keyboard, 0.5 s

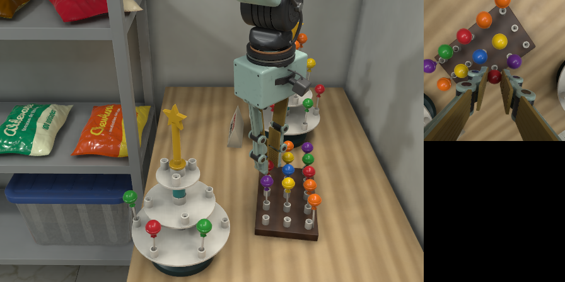R 122 580 752, 5 100 -1, -79 4 -61, 25. Base. Camera 704, 0 58 82, 100 0 0

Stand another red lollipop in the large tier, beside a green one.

> a81 r49 s21 e3 x1
